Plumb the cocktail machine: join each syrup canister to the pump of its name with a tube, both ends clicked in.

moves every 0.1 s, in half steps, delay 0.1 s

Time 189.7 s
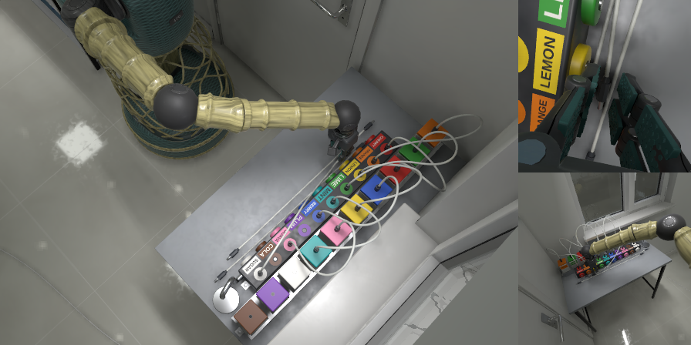C573 R554893391507599491434511574022e437794383

hold
hold
R516512523492492491500
R534522550484486483500
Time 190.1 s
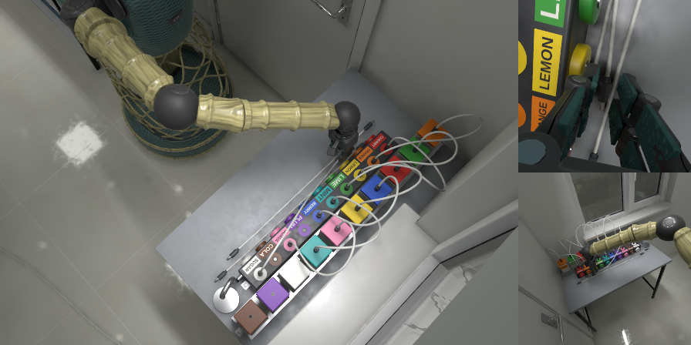C573 R555894392510599489433515573022e438793383

R541528566481484480500
R538526558481484480500
R525530532488490487500
R514532506496496496500
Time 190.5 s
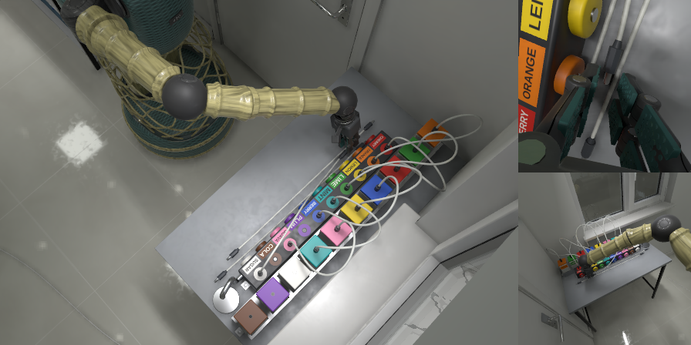C573 R562899403524595479429532563022e444791390

R509528495
R503516497
R491506508
R483506516
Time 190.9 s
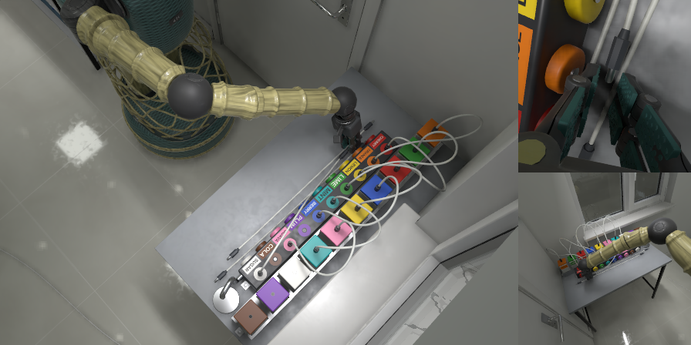C573 R563903403524595479429532563022e445793390

R478500521
R477498522
R485488514
R490476501
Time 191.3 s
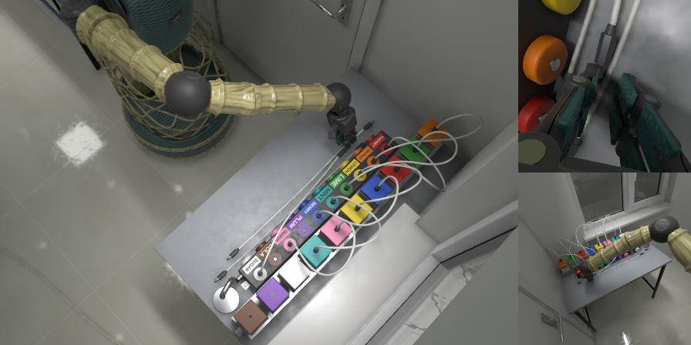C573 R559903407525595479429533562022e443790390

R479468475
R467468451
R464470438
R466474438
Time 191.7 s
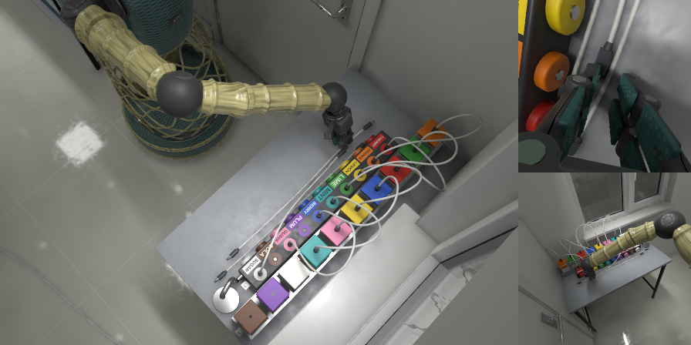C573 R554897400525595479429533563022e435785385

R481484463
R493494487
hold
hold
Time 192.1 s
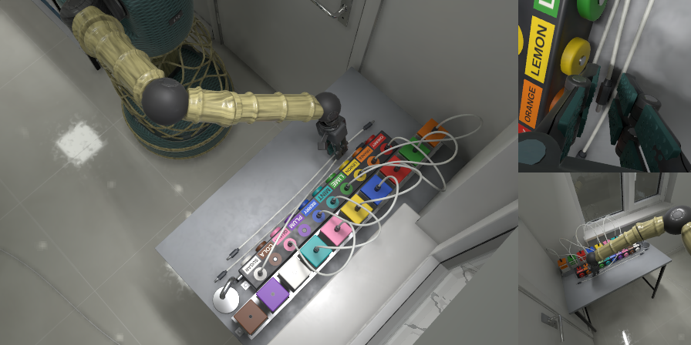C573 R551894393524595479429532563022e432785382

R504504499507506507500
R507512496515512516500
R509518497519516520500
R509516497518514519500
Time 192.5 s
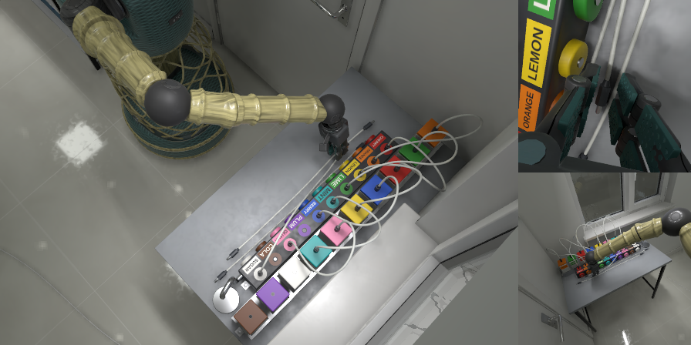C573 R552896393516597485431522569022e435791382

R504516499511508512500
R503520500
R501528499
R503528497
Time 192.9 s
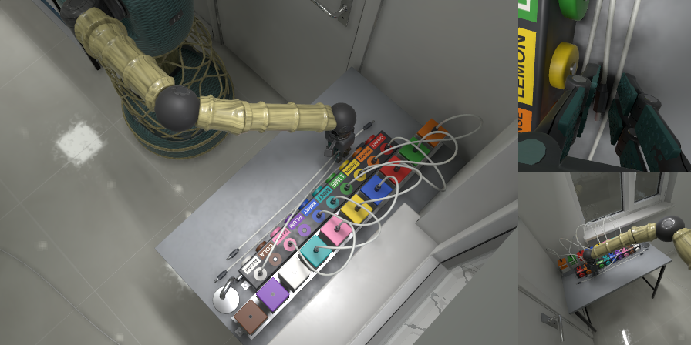C573 R552900393508599491433512573022e438796383

R501522499
R500512500
R500510500
R501508499500500500478
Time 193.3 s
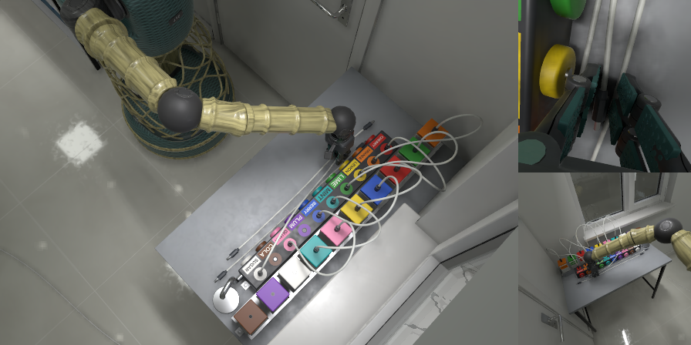C573 R553903392509599491433513573022e439798383

hold
hold
hold
hold
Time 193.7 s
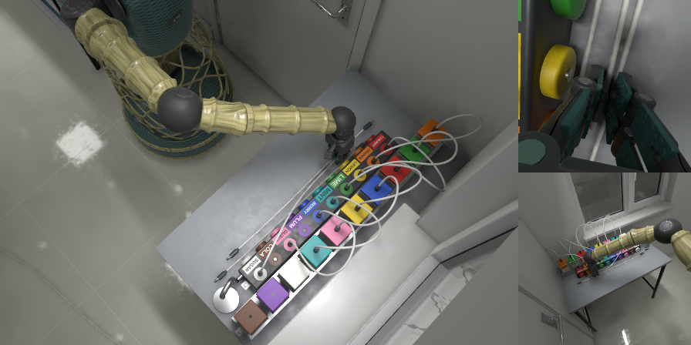C573 R553904392509599491433513573014e439798382

hold
R497484497
R490458493499498501500
R476434481489488505500
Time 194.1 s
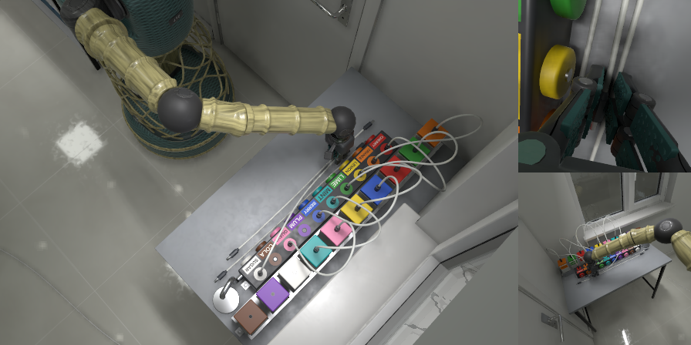C573 R552902391508599491433513573014e437795382

R461424471477476508500
R452428460470468509500
R445436450466464510500e459432500
R439444445463460510500
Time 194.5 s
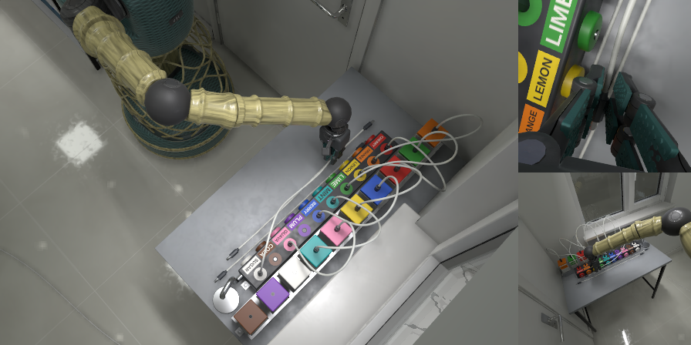C573 R544887384507597475420520557014e429781382

R438450443463460507500
R437454442462460506500
R438458440462460506500
R437460439462462503500
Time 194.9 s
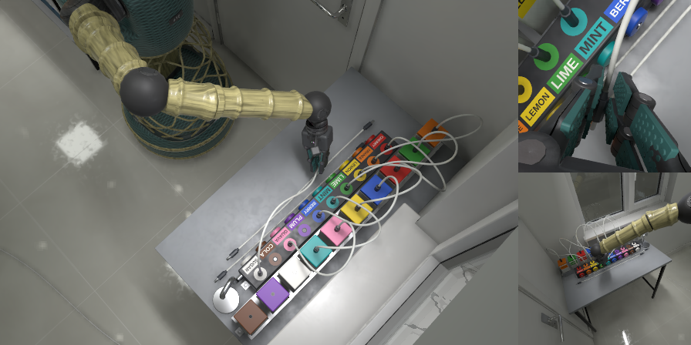C573 R531876372513587452407527524014e417767382

R439464439462464500500
R437466436459464497500
R438468435458464496500
R440470433459466495500
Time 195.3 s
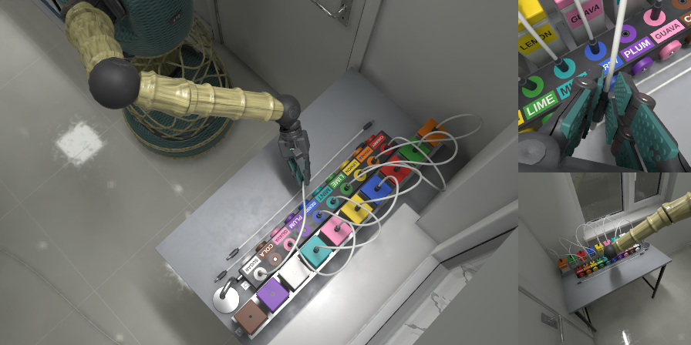C573 R517868358529569434405529488014e401757381

R440472433458470493500
R441472432455470493500
R444472429454472492500
R445476428452474490500
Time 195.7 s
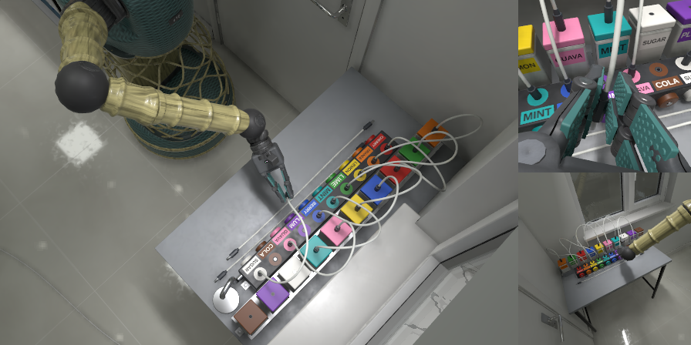C573 R504862343549545425413525458014e384757374

R447478424451474489500e423540457
R453480418449476490500e428546458
R461484415451478492500e439550462
R481490413458482493500e464552465
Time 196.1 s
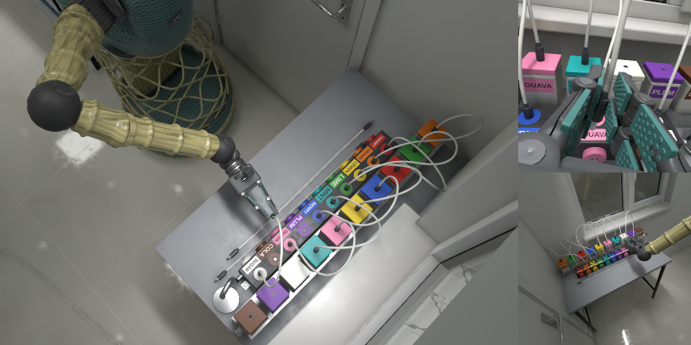C573 R494858327565515425424511436014e369766366

R505496412466486493500e491548470
R536500416480492497500e525538482
R560500424e547530491
R571498430e561524497
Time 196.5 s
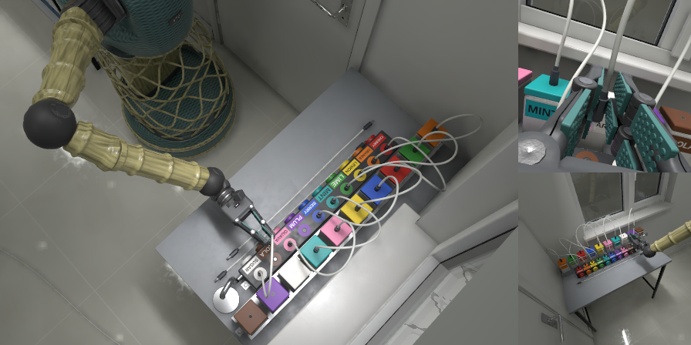C573 R497857309572498430430500428014e372775361

R571498433e562524499
R561498442e551524499
R544498456e538518500
R525498477
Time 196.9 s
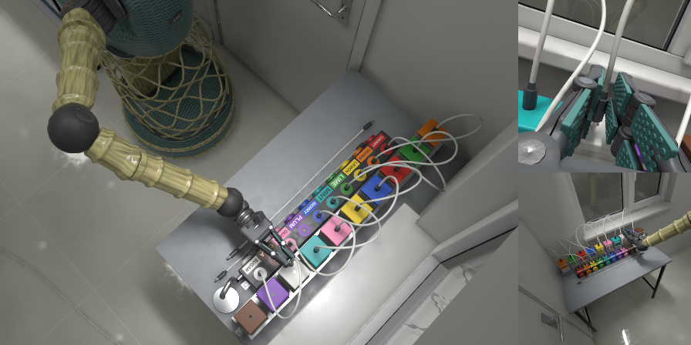C573 R510857295572498430430499428014e382779361

hold
hold
hold
hold
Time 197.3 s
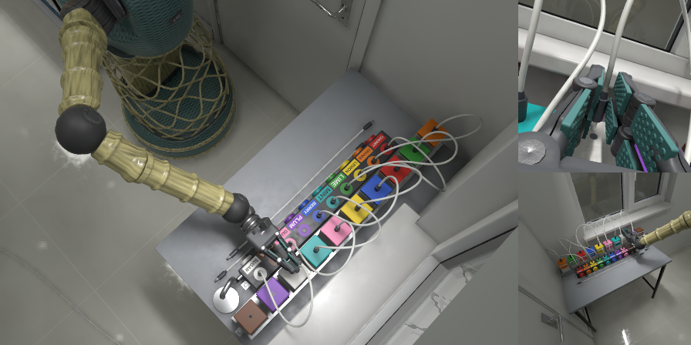C573 R512857294572498430430500428014e384780361

hold
hold
hold
hold
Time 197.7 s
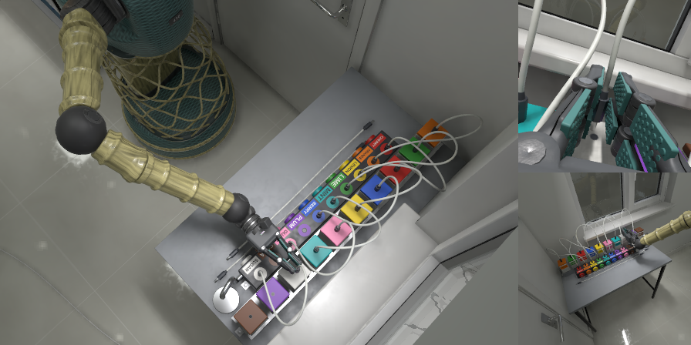C573 R512857294571498430430500428014e384780361

hold
hold
hold
hold
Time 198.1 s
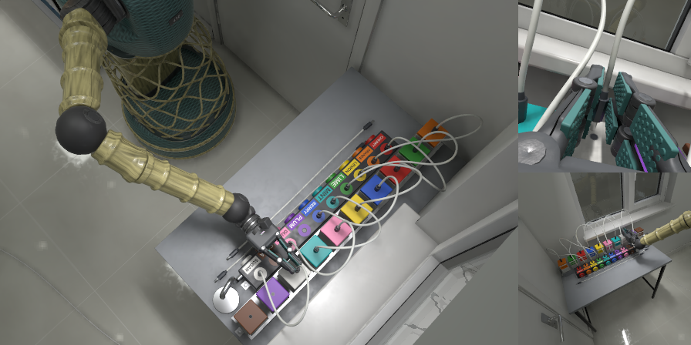C573 R512857294571498430430500429014e384780361

R496502498
R492506497500500503500
R493512498
R499516501
R501520501501500501500
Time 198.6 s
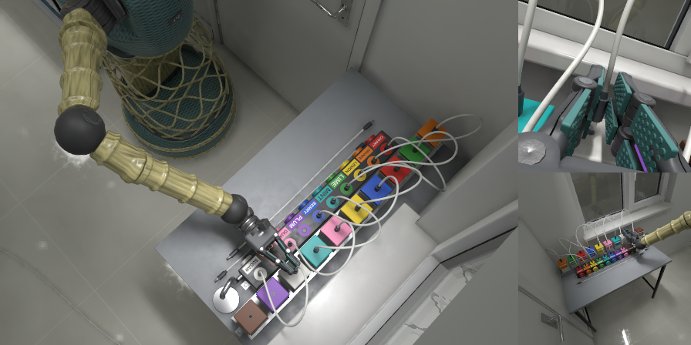C573 R511859293572499430430499428014e383781361

R501522501
R500526500503500503500
R501534499504500504500
R501534499
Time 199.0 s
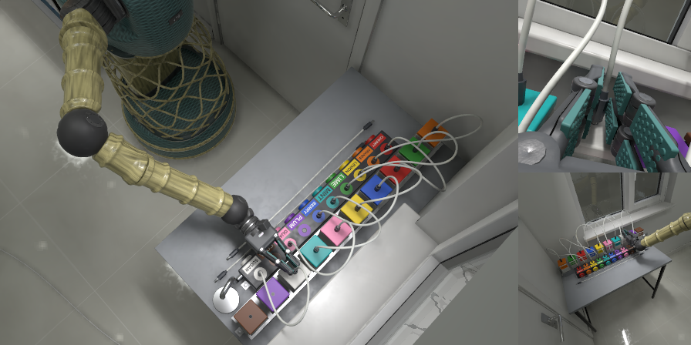C573 R511862293571499430430499429014e384783360

R501540499505500506500
R501534499
R501532499
R501514499503500503500e504494504
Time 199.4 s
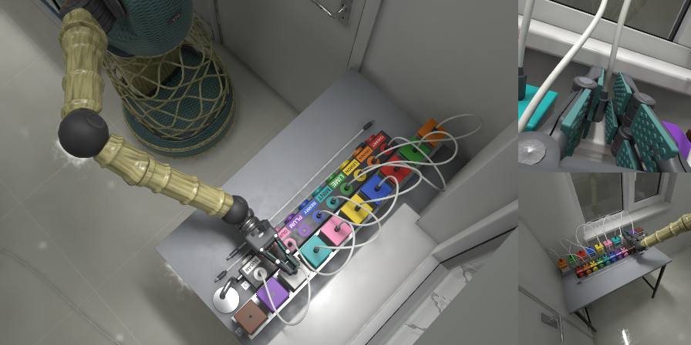C573 R511863293571499430430499429014e385784359

R500498500500500500500
R500496500
R500494500
hold
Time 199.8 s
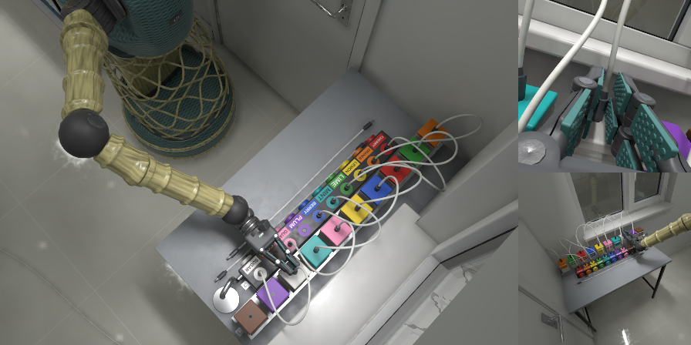C573 R511863293571499430430499429014e384783360

hold
R500498503
hold
R501498501500500500500
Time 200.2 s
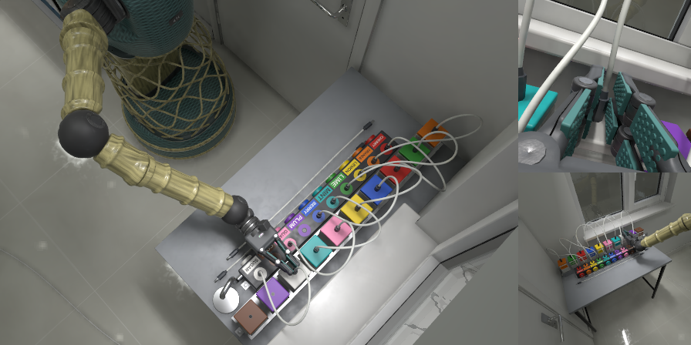C573 R511863293571499430430499429014e384783360

hold
hold
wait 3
R499498501499500499510
R499496501499500499508
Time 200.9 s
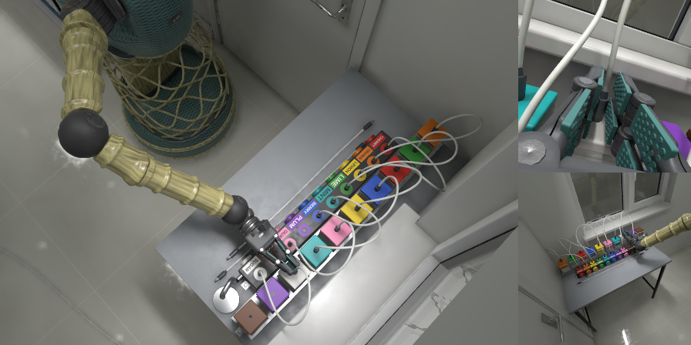C573 R511863293571499430430499429017e384783360

hold
hold
hold
hold
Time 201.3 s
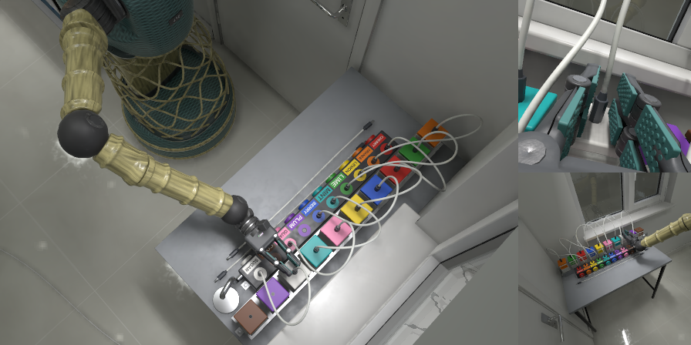C573 R511863293571499430430499429022e384783360

R494498505
R482498519
R466498534
R449498554e458478502
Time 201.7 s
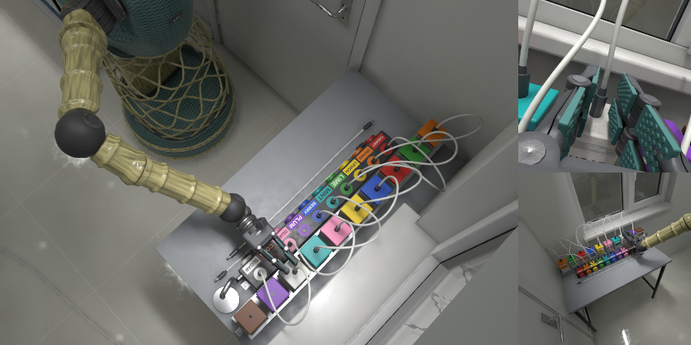C573 R507863297571499430430499429022e380781360

R436498566e450474503
R430500572e443476501
R434500567498502504500e452476504
R453502550495510515500e487460518
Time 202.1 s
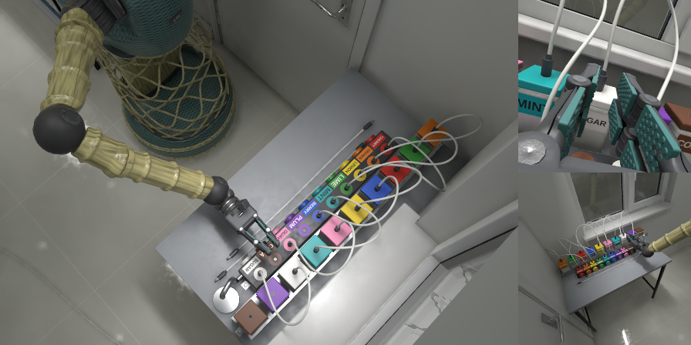C573 R493863311571500429429498429022e369776360

R474500533492518529500e532440536
R482500525492524541500e561424553
R479502525494526547500e576418566
R475504521499528548500
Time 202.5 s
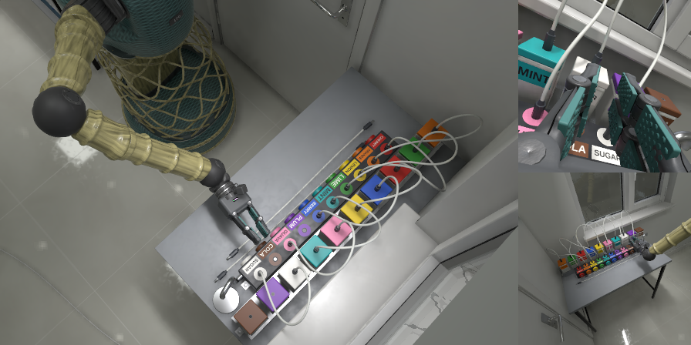C573 R487863317558513419423475441022e379762370

R473506518501530551500
R473508515507528551500
R471512513513526551500
R470514506520522550500
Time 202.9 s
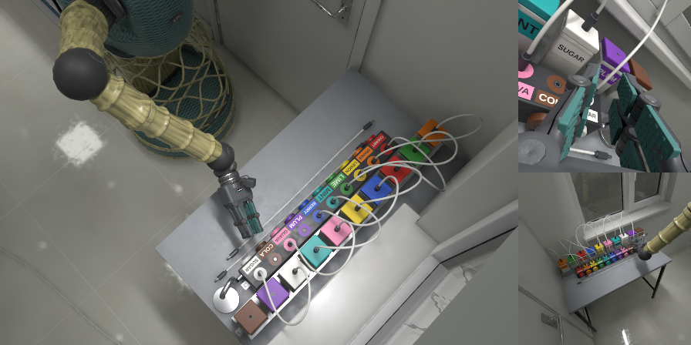C573 R481865320533533411427450454022e395747386

R472520502524516549500
R476522498531508548500
R477524497537498542500
R482524492540488536500e513478531
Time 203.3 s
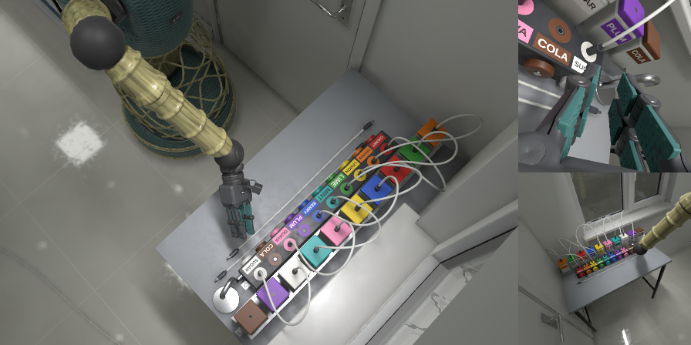C573 R475870320513558420444438446022e403740398

R483526491539480532500e518486527
R490524493536474526500e501494507
R495520494531472521500e465508472
R492520491528470518500
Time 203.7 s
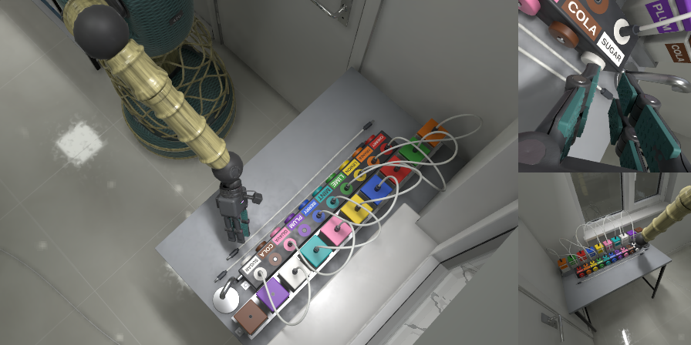C573 R473875318511580441470447421022e402739399

R489524491528466518500
R492526491528464518500
R493528493528460518500
R493530493526454516500
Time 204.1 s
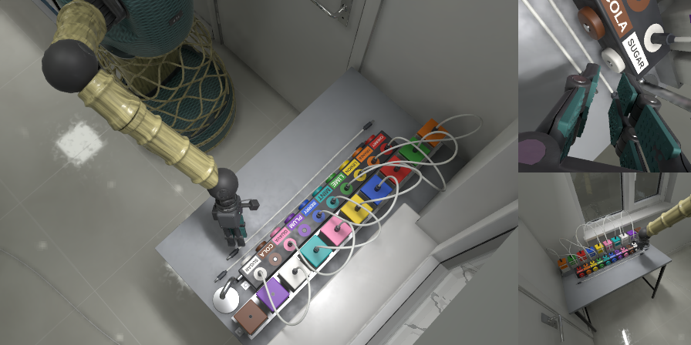C573 R471880316513591460496460408022e381750379

R493528493524452516500
R493528496524450516500
R494530497521450516500
R494530497518448516500
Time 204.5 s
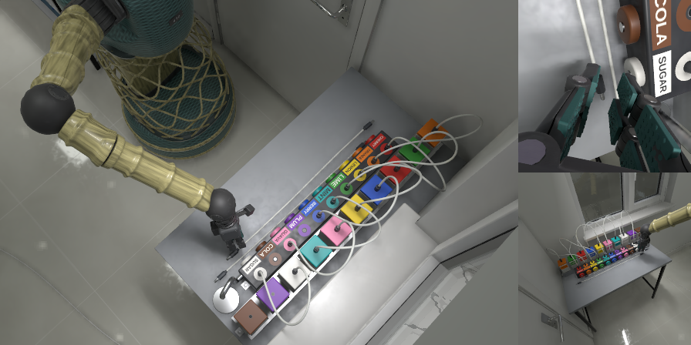C573 R469887315512597481533478408022e368768365

R496530496517448515500
R496530498514450515500
R497524500511458512500e509536483
R499516501507470507500
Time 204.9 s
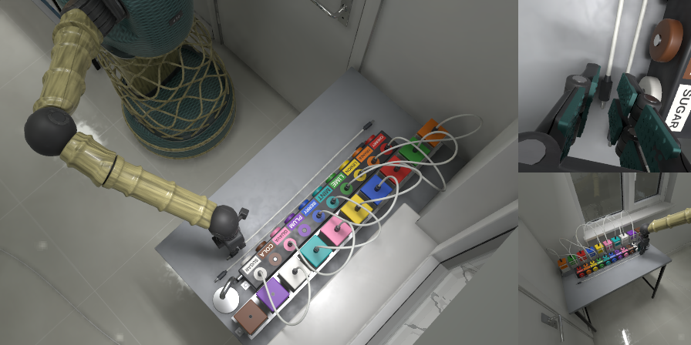C573 R468893314505600495565492424022e367779359

R501506501503484503500
R499502501
hold
hold
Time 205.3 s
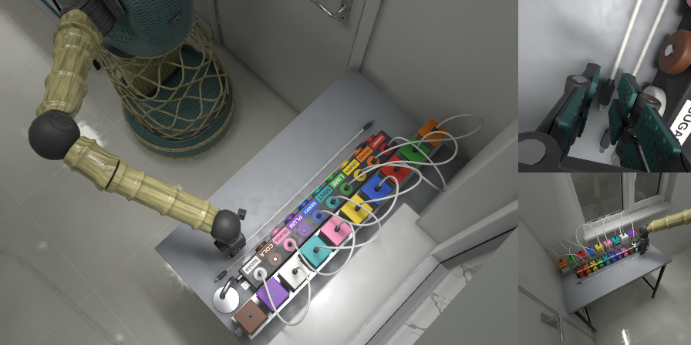C573 R468894314504600496570494429022e368781358

R501498501
hold
R501498501
R503498503
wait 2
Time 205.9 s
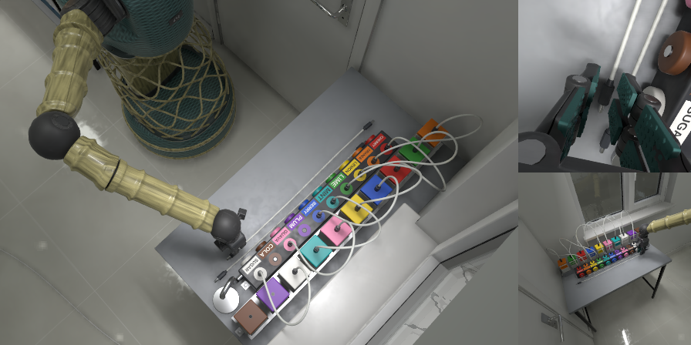C573 R469894314504600496570494429022e368780358

hold
R507520493500500503500
R513540488500502503500
R510546490
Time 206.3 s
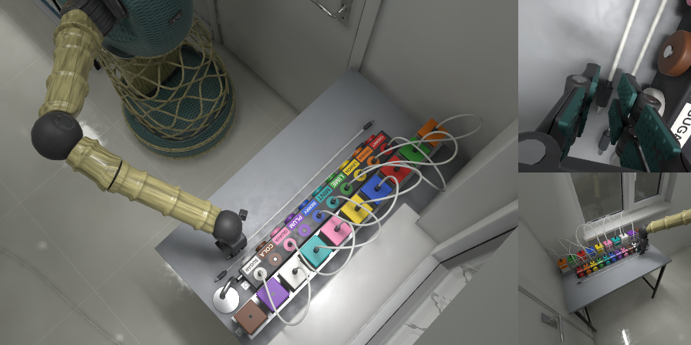C573 R470898313503600496570495429022e371783357

R504534496
R500520500
R501510501
hold
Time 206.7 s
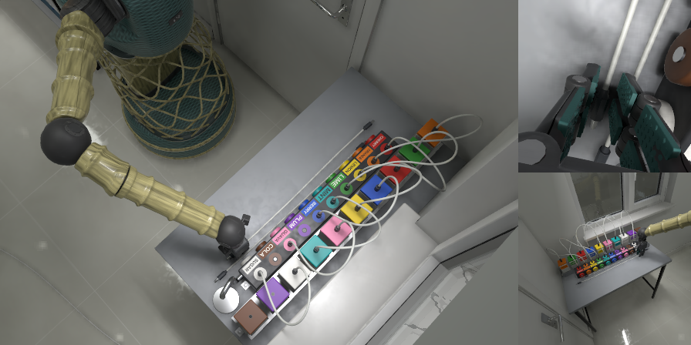C573 R471904312503600496570495428022e373786356

hold
R499500501500500500478
hold
hold
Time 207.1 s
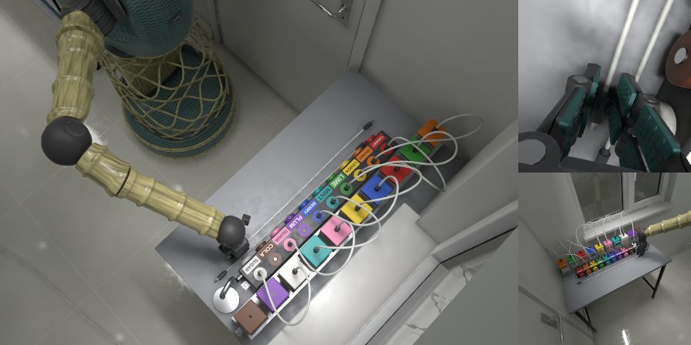C573 R470904312503600496570495428015e373786356

R501498501
hold
hold
hold
R501488501
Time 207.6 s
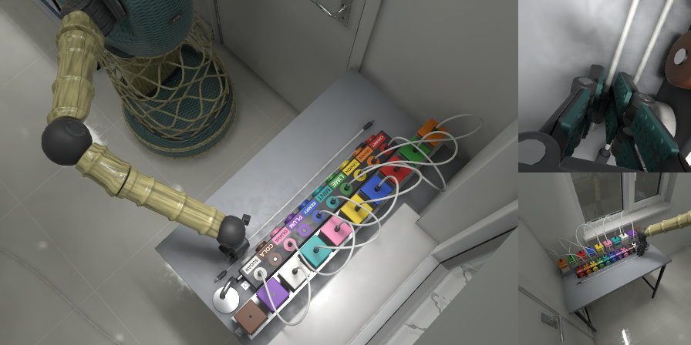C573 R471904312503600496570495428014e373786356

R503476503499502499500
R504466507496516496500
R507460510493530493500
R511458512490540487500e497446523
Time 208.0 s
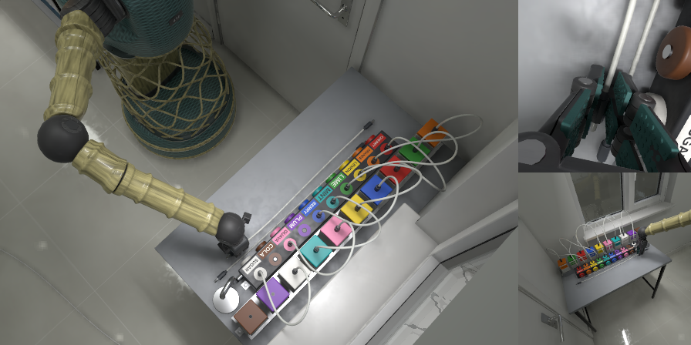C573 R471898313506600493561491421014e371781358

R514460515488546484500
R516462517484546483500
R519464520481546482500
R522468520481544482500
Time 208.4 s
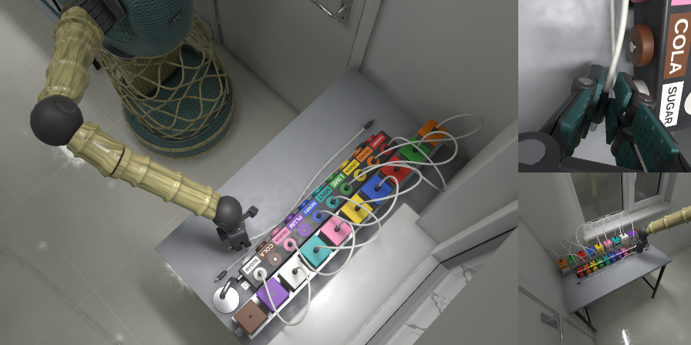C573 R475889317515596476525473407014e374767366

R523470522479542481500
R522476520478538480500e584416583
R521480522478534480500e602420596
R519482520479528481500e602436596
